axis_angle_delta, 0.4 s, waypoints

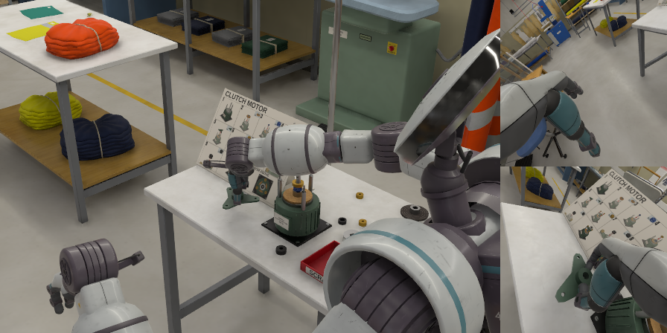R 959 -296 831, -1 -1 -100, 65 -76 0, 19, tips 24 31 133, 25 84 135, 9 56 79. L 636 436 1001, 0 0 -100, -100 0 0, 119, tips 21 13 152, 30 -130 154, 6 -130 154. Base. Camera -319 856 1924, 63 -60 -49, -69 -73 0

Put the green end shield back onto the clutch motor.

right position: -2.9 -1.7 14.5; rotation: 0.01 0.02 1.00 23.1; gripper: 0.4; thumb: 0.1 1.2 -0.5; index: 0.2 -1.4 -0.6; middle: 0.0 0.0 0.0
left position: -0.1 0.0 0.0
base: 0.0 0.0 0.0
